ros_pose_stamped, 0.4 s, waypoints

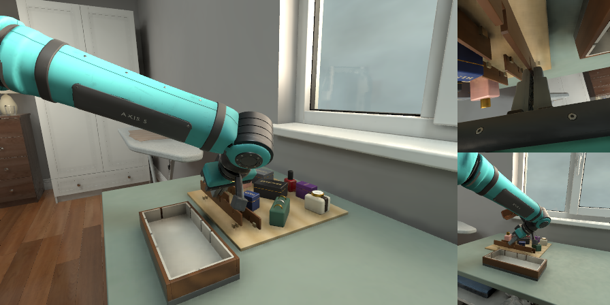R 802 127 61, -15 71 -69, -98 -20 0, 3. Camera 685 -452 297, 24 94 -23, 97 -26 -3
pose: {position: {x: 0.8015, y: 0.1267, z: 0.0608}, orientation: {x: -0.712, y: 0.582, z: 0.305, w: 0.248}}
gripper: {position: 0.0026}

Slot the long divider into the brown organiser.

pose: {position: {x: 0.7897, y: 0.1123, z: 0.1015}, orientation: {x: -0.564, y: 0.727, z: 0.239, w: 0.309}}
gripper: {position: 0.0000}
